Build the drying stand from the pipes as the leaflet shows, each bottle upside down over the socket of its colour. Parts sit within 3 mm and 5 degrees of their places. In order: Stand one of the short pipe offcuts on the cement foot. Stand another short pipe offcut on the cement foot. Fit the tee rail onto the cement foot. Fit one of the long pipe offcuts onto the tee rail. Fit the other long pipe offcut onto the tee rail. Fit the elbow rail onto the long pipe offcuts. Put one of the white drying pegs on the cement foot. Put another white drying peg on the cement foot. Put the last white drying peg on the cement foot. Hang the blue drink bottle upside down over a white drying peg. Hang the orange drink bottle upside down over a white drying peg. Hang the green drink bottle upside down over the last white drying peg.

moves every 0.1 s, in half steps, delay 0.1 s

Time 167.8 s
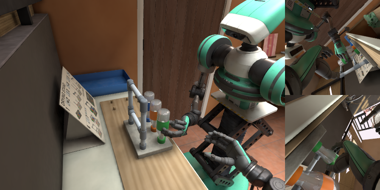C530 R523627400404473491510497400046t515514624i524575625m506575625r490542556l478542551e596646508 L564625369407488534466498406068t514495624i521412625m504412625r487411622l473411609e680609347

hold
R500502500
R501504502502500499500e489498505
R501504502e488498508
hold
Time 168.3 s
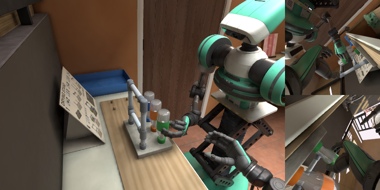C530 R523628401404474491510498400046t515514624i524575625m506575625r490542556l478542551e595646508 L564625369407488534466498406068t514495624i521412625m504412625r487411622l473411609e680609347

hold
Rt501510499i499496499m500496499r500501500
Rt500503500i500499500m500499500
Rt500499500i500501500m500501500r500499500
Rt500499500i500501500m500501500r500499500
Rt500498500i500502500m500502500
Rt500498500i500502500m500502500
Rt500495500i500507500m500507500r500500501l500499501
Rt500492500i500511500m500510500r500498503
Rt500495500r500499506l501498505
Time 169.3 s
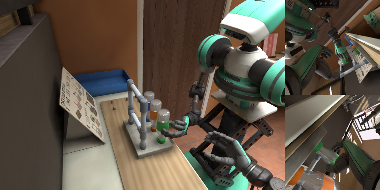C530 R523628401404474491510498400054t514510624i524579625m506580626r490542556l478542551e594646509 L564625369407488534466498406068t514495624i521412625m504412625r487411622l473411609e680609347

Rr500499504l501499504
Rt501500500r500500503l501499506
Rr500500502
Rr500500502l500499504
R507500501r500500502l500500502
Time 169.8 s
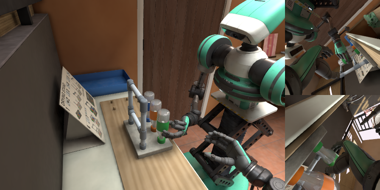C530 R523628401404474491510498400068t515505625i524588625m506588626r490540562l479539558e594646509 L564625369407488534466498406068t514495624i521412625m504412625r487411622l473411609e680609347

R516500501503500501500r500500502l500500501
R529500504506502499500r500500502
R537498504507502501500
R546498505509504500500
R552496506510504502500
